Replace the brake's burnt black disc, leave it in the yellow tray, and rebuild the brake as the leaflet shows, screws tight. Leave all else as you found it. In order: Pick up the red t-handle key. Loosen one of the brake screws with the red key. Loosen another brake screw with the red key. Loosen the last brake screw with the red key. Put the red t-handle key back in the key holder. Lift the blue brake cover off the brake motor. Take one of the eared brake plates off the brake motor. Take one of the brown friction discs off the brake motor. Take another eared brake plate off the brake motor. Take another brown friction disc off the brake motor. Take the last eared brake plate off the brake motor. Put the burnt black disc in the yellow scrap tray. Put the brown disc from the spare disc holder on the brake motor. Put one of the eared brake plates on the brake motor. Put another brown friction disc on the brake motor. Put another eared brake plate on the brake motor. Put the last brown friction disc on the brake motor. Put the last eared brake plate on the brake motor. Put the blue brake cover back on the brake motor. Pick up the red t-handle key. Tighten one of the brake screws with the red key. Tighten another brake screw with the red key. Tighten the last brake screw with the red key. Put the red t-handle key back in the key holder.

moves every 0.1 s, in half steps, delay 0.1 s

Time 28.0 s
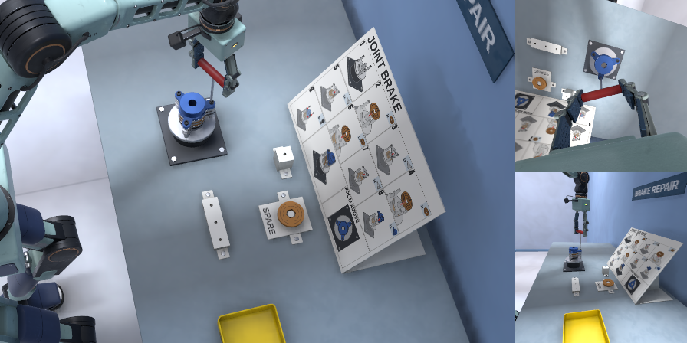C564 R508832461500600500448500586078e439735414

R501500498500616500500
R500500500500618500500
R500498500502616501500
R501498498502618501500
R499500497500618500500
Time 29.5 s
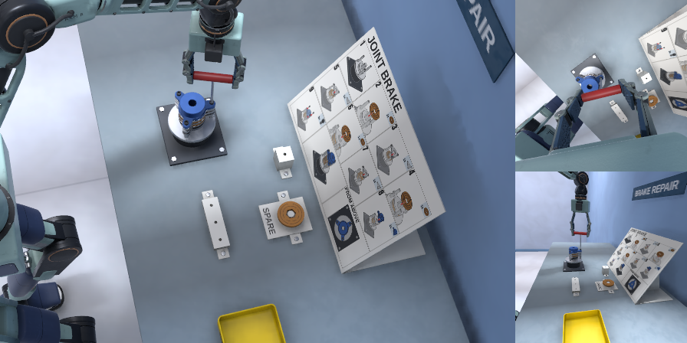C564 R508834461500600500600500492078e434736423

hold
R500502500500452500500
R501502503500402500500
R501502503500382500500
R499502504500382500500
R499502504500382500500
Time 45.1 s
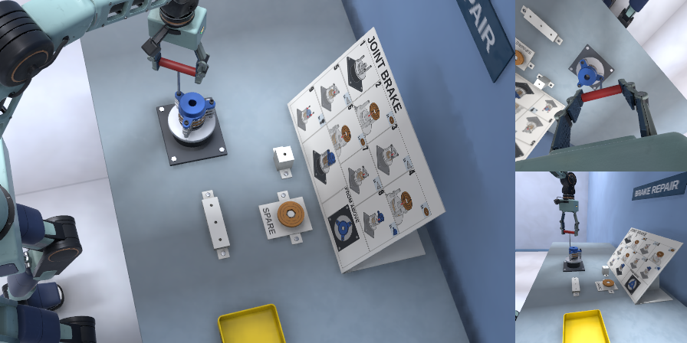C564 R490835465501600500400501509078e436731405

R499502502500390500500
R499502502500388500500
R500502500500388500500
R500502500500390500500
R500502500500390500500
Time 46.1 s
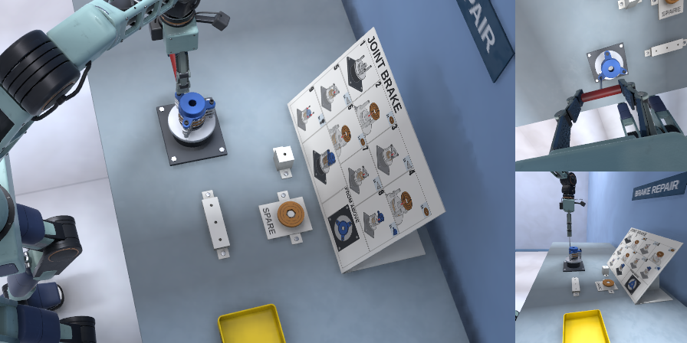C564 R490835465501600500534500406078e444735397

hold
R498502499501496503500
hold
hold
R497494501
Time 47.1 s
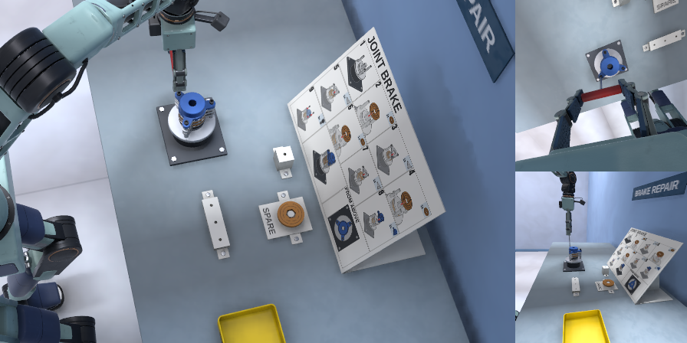C564 R489833466500600500505500400078e443734397

R501500503499614502500
R501498503499618502500
R502500501500616500500
R502500501500618500500
R502500501500618500500
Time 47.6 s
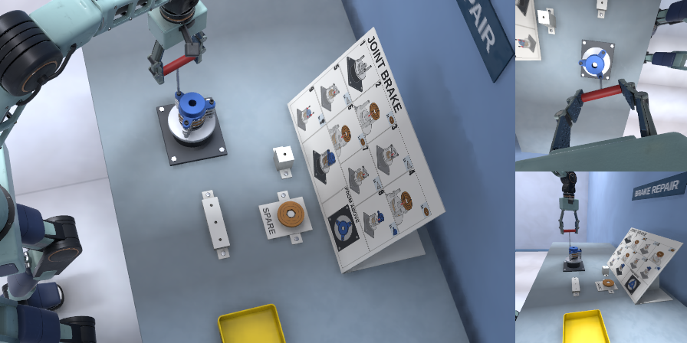C564 R490833466500600500408500460078e437732404

R504500501500618500500
R502500501502618501500
R503498499502616501500
R503498499499618502500
R503500499499616502500
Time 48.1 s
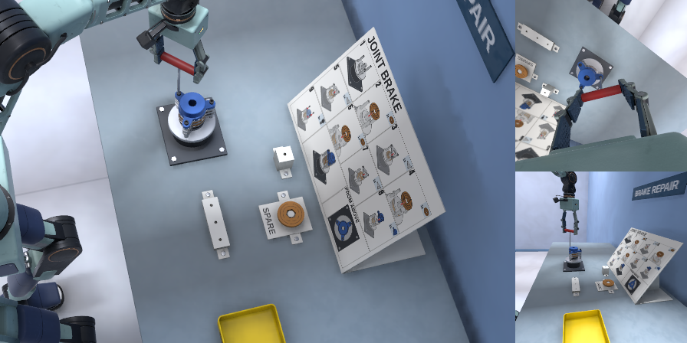C564 R491833466500600500425500566078e434731408

R501502498500614500500
R501498498502616501500
R501498498502618501500
R501500498500618500500
R499500497500618500500
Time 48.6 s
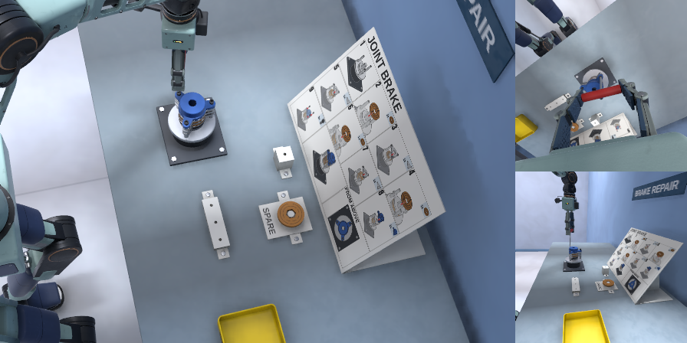C564 R491833466500600500526500597078e430730411

R499500497500616500500
R499500497502616501500
R498500499502618501500e494498504
R496498499500616500500
R499500497500610500500
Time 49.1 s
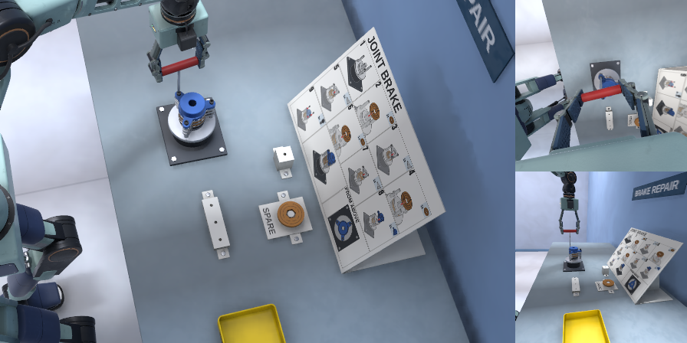C564 R490833465500600500598500520078e428730413

R498500499502568501500
R500500500500524500500
hold
hold
R499502502
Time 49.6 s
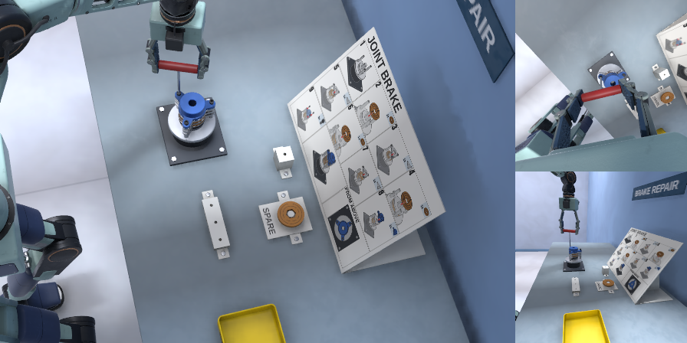C564 R490833465500600500599500489078e427730414

hold
R499502502
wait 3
R500500500
R500502500
R500508500
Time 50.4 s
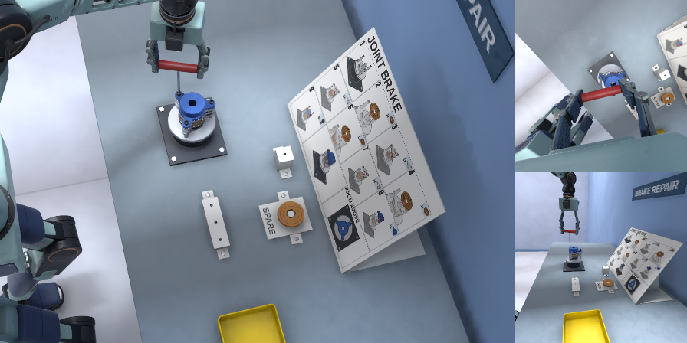C564 R490833465500600500599500490078e427730414

R500512500
R500510500
hold
hold
R500502500
R499496497
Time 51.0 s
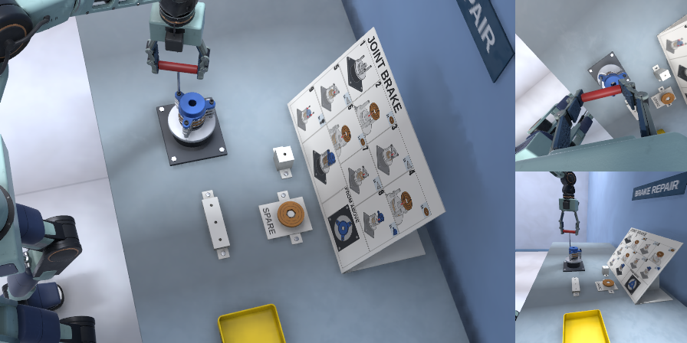C564 R490834465500600500599500490078e427730414

R499494497
hold
hold
hold
R501502503
R501504503
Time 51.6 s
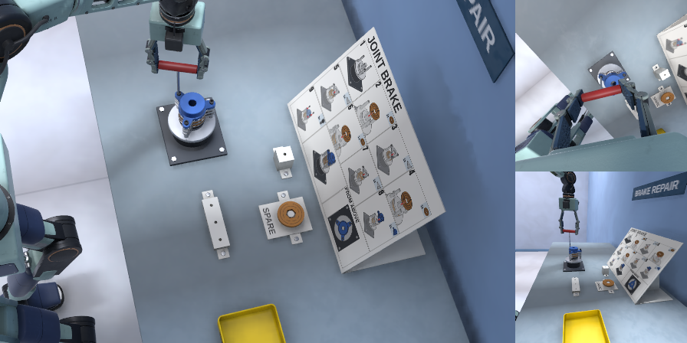C564 R490833465500600500599500489078e427730414

R500508500
R500512500
hold
R500512500
hold
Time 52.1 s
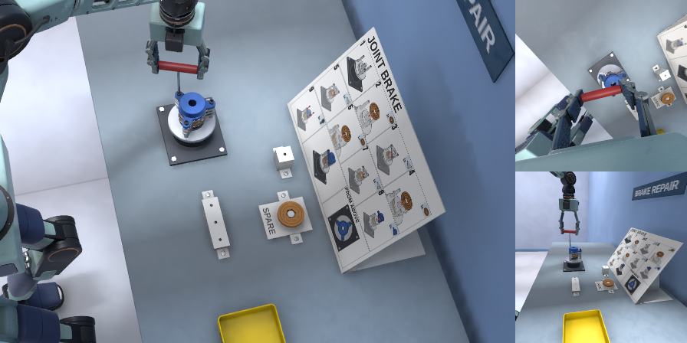C564 R490834465500600500599500490078e427730414

hold
R500508500499486502500
R500504500499466502500
R500504500500436500500
R500504500500412500500
R502504501500402500500
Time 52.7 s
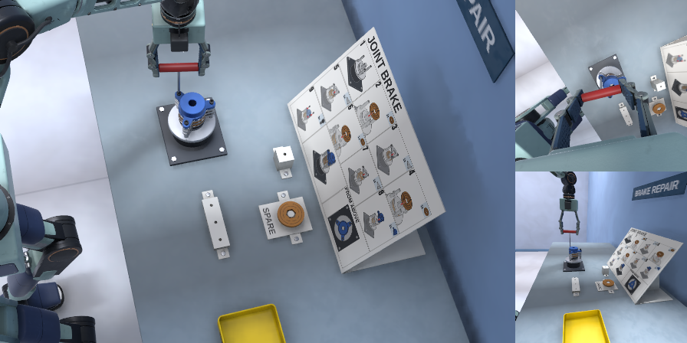C564 R490834465500600500599500516078e428730414

R502504501500398500500
R501504503500398500500
R501504503498406499500
R501504503500440500500
hold
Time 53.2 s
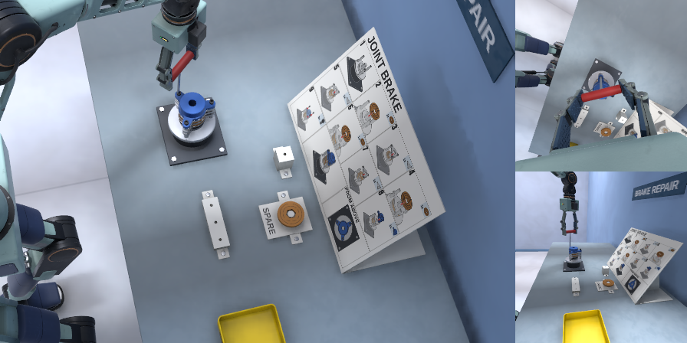C564 R491834466500600500547500588078e431731411

R500504500500496500500
hold
hold
R500498500
R500494500500508500500
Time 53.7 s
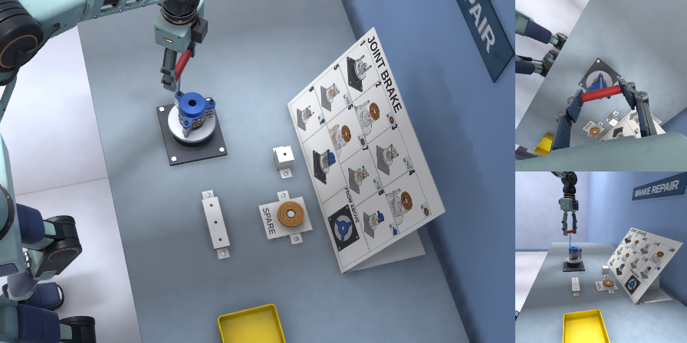C564 R491834466500600500538500593078e431731411

R498494499500548500500
R497498497502590501500
R499500497502608501500
R499500497500612500500
R498500499500612500500
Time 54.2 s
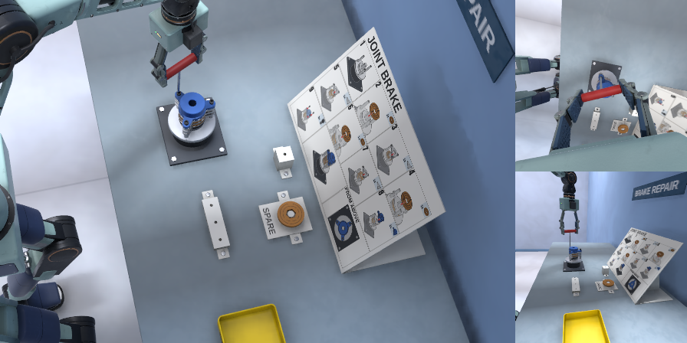C564 R490833465500600500587500549078e428730413

R497500501500606500500
R498500499500564500500
R500500500500522500500
hold
hold
